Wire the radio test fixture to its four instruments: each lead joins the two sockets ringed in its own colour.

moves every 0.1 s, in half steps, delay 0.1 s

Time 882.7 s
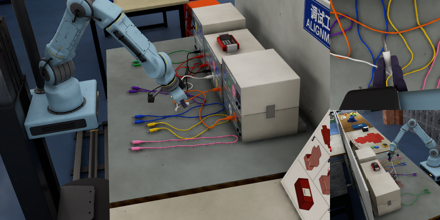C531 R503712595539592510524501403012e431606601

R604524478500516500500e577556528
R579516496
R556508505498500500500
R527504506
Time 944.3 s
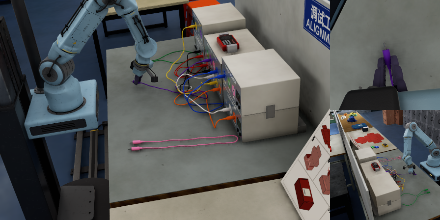C531 R446717676468591525562500578011e434598630

R527432542500584500500
R536438549500588500500e433454531
R539442552500588500500e438460544
R545446554500588500500e442466553
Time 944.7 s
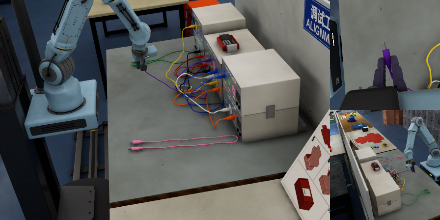C531 R453702685490591539597500525012e419588636

R547454553500584500500e452474558
R545464544500572500500e462482555
R536474535500558500500
R534478531500554500500
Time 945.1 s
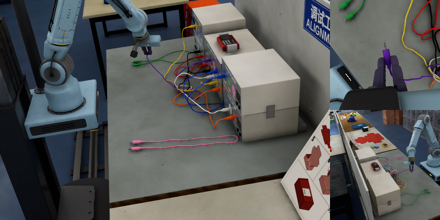C531 R462693695513591539595500467012e410584647

R534480529500550500500
R535482527500548500500
R533486525498548500500
R535486525498550500500e489504549
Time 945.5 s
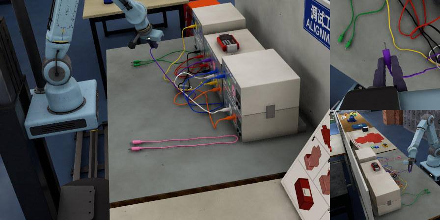C531 R470689702526591531576501435012e406583658

R541486528500550500500e498508548
R549488527500552502500e503514553
R549490529500552502500e504518559
R566492531500554500500
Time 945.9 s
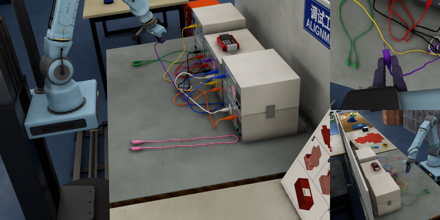C531 R479686708535592519546500411012e406586670

R594496539500554500500
R608504539500542500500
R605512530500520500500
R586514518
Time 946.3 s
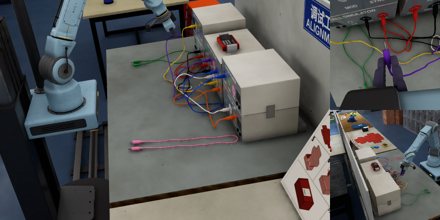C531 R500685716540592506514500401012e417597685

R561516510502502500500
R534508505
R514504502
hold
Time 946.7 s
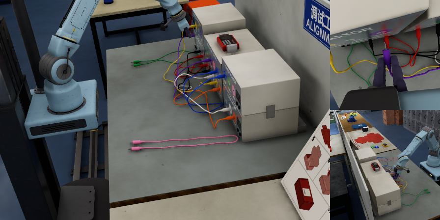C531 R511688718539592506513501401012e424602687

hold
R502500500
R510500503498500498500
R517500506498498498500
